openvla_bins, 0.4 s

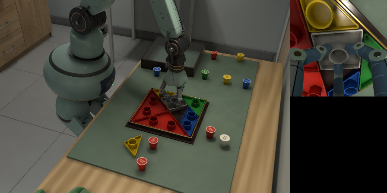R 119 12 1361, -1 80 60, 98 12 -16, 28, tips 0 -21 146, 18 10 146, -21 12 146. Base. Camera 857, 0 -81 -59

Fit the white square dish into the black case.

128 127 128 128 128 128 58 128 115 133 143 137 135 113 136 134 128 128 128
